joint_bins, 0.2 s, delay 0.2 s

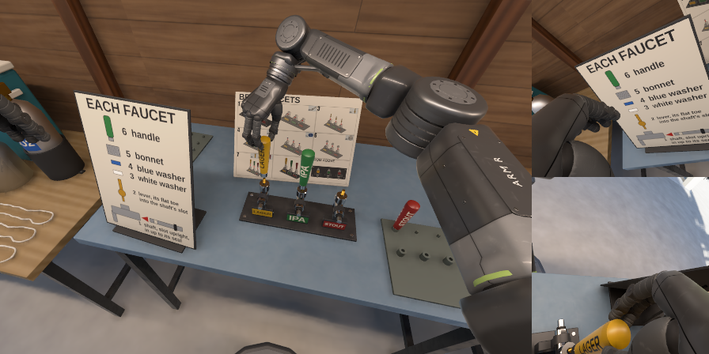R joints 95 18 -85 49 127 -97 -86, 525 -84 281, -1 0 -100, -54 84 0, 24, tips 15 27 124, 24 67 125, 6 67 125, -10 43 56, -22 42 51. L joints 88 61 -36 127 87 -115 57, 342 271 423, 0 0 -100, -100 0 0, 96, tips 15 12 123, 21 -106 124, 4 -106 125, -13 -107 122, -28 -104 102. Torso joints 384. Base. Head -9 45. Camera 73 -12 618, 69 -11 -71, -16 -99 0

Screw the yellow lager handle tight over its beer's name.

127 129 128 130 128 129 129 24 128 128 128 128 128 128 128 128 128 128 128 128 128 128 128 128 128 128 128 128 128 128 255 128 128 128 128 128 128 128 128 128 128 128 128 128 128 128 128 128 128 128 128 128
